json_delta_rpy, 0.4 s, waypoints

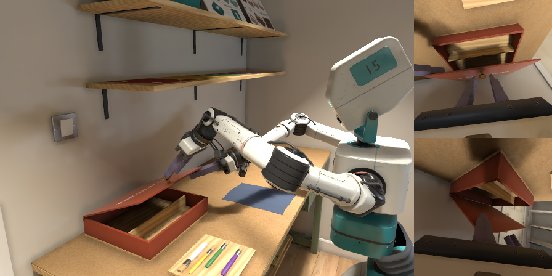R 645 186 162, 70 64 -32, -67 74 0, 0. L 624 341 233, 65 1 -76, -1 100 0, 39. Base. Camera 30 1109 596, 49 -83 -25, -86 -51 -1

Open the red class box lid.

{"right": {"position": {"x": -0.3, "y": 0.1, "z": 0.4}}, "left": {"position": {"x": -41.1, "y": 8.7, "z": 3.0}, "rotation": {"roll": 0.1, "pitch": -7.7, "yaw": 0.0}, "grip": 0.26}}
